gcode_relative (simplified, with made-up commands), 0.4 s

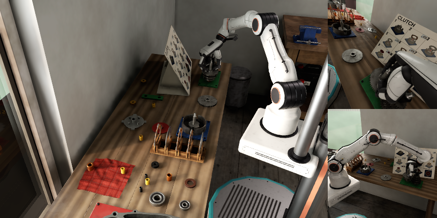R 554 -349 79, -18 15 -97, 70 71 -2, 13, tips 24 42 155, 25 89 157, 9 64 89, -15 61 79, -31 59 72. Base. Camera -31 1226 1008, 40 -70 -59, -86 -51 1

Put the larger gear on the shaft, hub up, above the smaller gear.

G91 G1 X-0.2 Y-0.9 Z-3.2 A0.0 B0.0 C0.0 S0.0
M100 (thumb) -0.8 -8.3 4.9
M100 (index) -1.5 8.8 5.5
